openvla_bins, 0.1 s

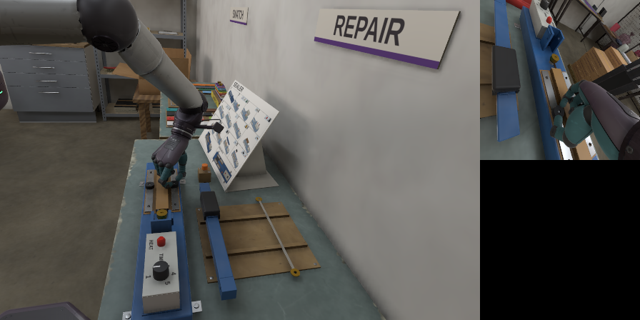R -188 70 810, -9 89 46, -47 37 -80, 9, tips 18 30 106, 18 64 108, 6 45 63, -10 43 56, -22 42 51. Base. Camera 511, 8 -89 -45

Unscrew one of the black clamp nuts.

128 128 127 131 97 111 0 128 128 128 128 128 128 128 128 128 128 128 128 128 128 128 128 128 128
